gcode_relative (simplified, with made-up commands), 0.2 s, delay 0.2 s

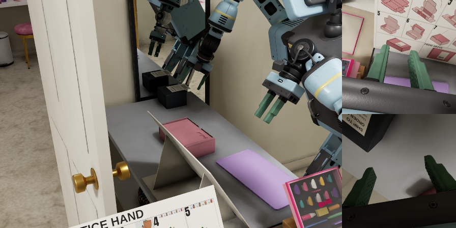R 374 -573 147, 40 -17 -90, -66 63 -41, 76. L 501 170 336, 64 3 -77, 4 -100 0, 30. Base. Camera 1144 1046 875, -34 -83 -44, -92 39 -3

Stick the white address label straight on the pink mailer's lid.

T1 G91 G1 X-10.6 Y-30.6 Z1.1 A-2.1 B0.0 C7.5 S72.7
